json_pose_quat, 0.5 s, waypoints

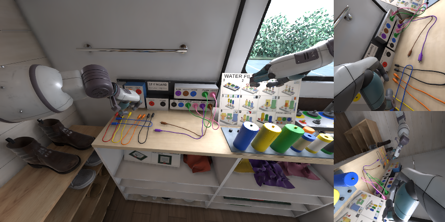R 681 -375 282, 64 -6 -77, 8 100 -2, 13, tips 24 35 133, 26 82 135, 8 54 93. L 746 198 107, 24 28 -93, -76 65 -1, 14, tips 24 -34 133, 26 -83 135, 8 -54 93. Base. Head 0 35. Camera 263 0 455, 81 0 -58, 0 -100 0
{"right": {"position": [0.681, -0.375, 0.282], "rotation": [0.340, 0.035, 0.940, -0.021], "gripper": 0.013, "thumb": [0.024, 0.035, 0.133], "index": [0.026, 0.082, 0.135], "middle": [0.008, 0.054, 0.093]}, "left": {"position": [0.746, 0.198, 0.107], "rotation": [0.172, -0.413, 0.891, 0.075], "gripper": 0.014, "thumb": [0.024, -0.034, 0.133], "index": [0.026, -0.083, 0.135], "middle": [0.008, -0.054, 0.093]}, "base": [0.000, 0.000, 0.000], "head": [-0.002, 0.619]}

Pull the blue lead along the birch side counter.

{"right": {"position": [0.679, -0.377, 0.284], "rotation": [0.342, 0.038, 0.939, -0.020], "thumb": [0.024, 0.034, 0.133]}, "left": {"position": [0.740, 0.127, 0.027], "rotation": [0.084, -0.626, 0.773, 0.060], "gripper": 0.015, "middle": [0.008, -0.055, 0.093]}}
